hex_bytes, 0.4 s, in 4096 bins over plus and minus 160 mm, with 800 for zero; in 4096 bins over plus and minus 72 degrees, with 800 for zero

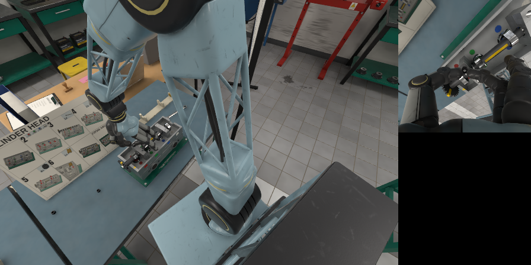R -290 626 412, 0 100 0, 99 0 14, 9, tips 0 -17 158, 30 95 176, 0 15 161, -30 95 176. Base. Camera 779, 0 79 61, 100 0 0

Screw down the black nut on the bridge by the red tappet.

8068098048058083F5EB08007FB8018008DC78C8008147FE8008CF78C800800800
